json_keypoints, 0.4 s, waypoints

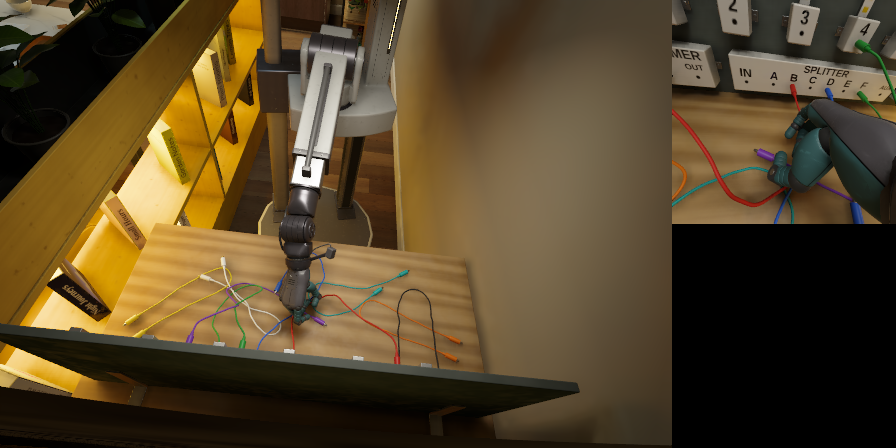R 694 -103 46, 25 40 -88, 83 -55 -1, 8, tips 17 28 104, 18 67 105, 6 36 86, -9 31 79, -19 32 70. Base. Camera 1011 -161 899, -57 15 -81, 12 99 9
{"arm": {"points": [663.6, -150.4, 151.8, 681.8, -94.8, 46.1, 705.2, -110.4, 45.7], "thumb": [17.5, 28.5, 104.0], "index": [17.6, 66.9, 105.2], "middle": [6.3, 36.4, 86.5], "ring": [-9.1, 31.4, 78.5], "little": [-18.5, 32.2, 70.4]}, "base": [0.0, 0.0, 0.000]}

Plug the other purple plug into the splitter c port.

{"arm": {"points": [679.3, -133.8, 126.3, 694.1, -75.4, 21.7, 716.7, -91.4, 19.6], "thumb": [17.3, 28.2, 103.8], "index": [17.7, 67.3, 105.3], "middle": [6.7, 36.2, 86.0], "ring": [-9.2, 31.2, 78.1], "little": [-18.2, 32.4, 70.7]}}
